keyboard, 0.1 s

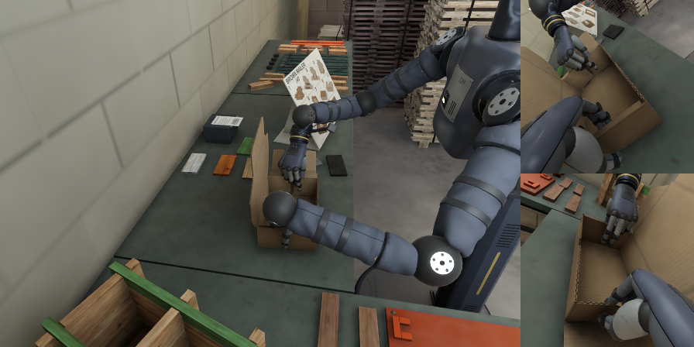R 99 669 871, 12 98 -15, -53 -7 -84, 0, tips 14 39 124, 17 52 126, 6 45 63, -11 44 56, -22 42 51. L 44 667 654, -4 100 4, -14 3 -99, 36, tips 15 -21 125, 23 -72 125, 6 -72 125, -10 -39 58, -22 -40 57. Base. Camera 1528, -2 58 82, 100 4 0

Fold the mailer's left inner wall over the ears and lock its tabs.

L> x1
